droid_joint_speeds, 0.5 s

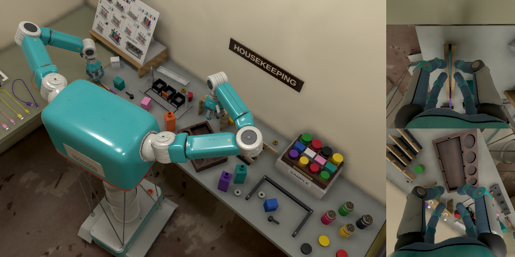R joints 82 86 -64 124 107 -93 -28, 363 -321 269, -1 -1 -100, 7 100 -1, 35, tips 0 -24 123, 24 0 123, 0 24 123, -24 0 123. L joints 79 84 -103 112 -91 57 77, 391 408 62, 0 0 -100, 83 56 0, 22, tips 0 18 123, 17 0 123, 0 -18 124, -17 0 123. Torso joints 438. Base. Camera -520 -675 1545, 50 25 -83, 50 -86 4

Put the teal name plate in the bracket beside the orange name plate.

[0.01, 0.00, 0.00, 0.00, 0.01, -0.01, 0.00, 0.72, 0.000, 0.000, 0.000, 0.000, 0.000, 0.000, 0.000, 0.000, 0.000, 0.000, 0.000, 0.000, -0.01, -0.04, -0.06, -0.04, -0.03, -0.07, 0.01, 0.84, 0.000, -0.004, 0.000, -0.004, 0.000, 0.000, 0.000, 0.004, 0.001, 0.003, 0.000, 0.000, -0.003, 0.000, 0.000, 0.000]
